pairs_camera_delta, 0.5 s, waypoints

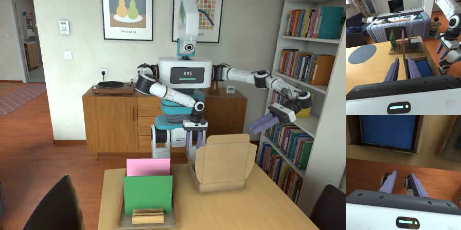R 111 188 1370, -8 94 34, -98 -1 -20, 50. L 354 63 1063, -87 50 0, -19 -34 92, 30. Base. Camera 730, 3 -94 -35

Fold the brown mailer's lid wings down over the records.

R: position x=-4 y=-15 z=-45 rotation rx=+2.1 ry=+12.1 rz=+1.7 grip=-3 | L: position x=-49 y=+29 z=+2 rotation rx=+0.0 ry=-0.5 rz=-0.3 grip=-3 | base forward=+0 left=+0 turn_left=+0.0
